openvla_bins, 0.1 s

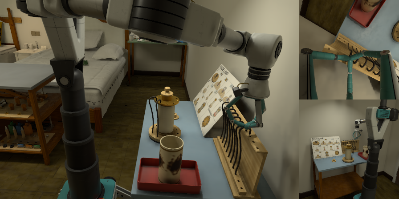R 321 118 726, -2 91 41, 4 -41 91, 0, tips 0 -5 163, 4 5 165, -4 5 165. Base. Camera 601, 2 -91 -42

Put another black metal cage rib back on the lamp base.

113 118 138 129 108 119 33 128 128 128 128 128 128 128 128 128 128 128 128
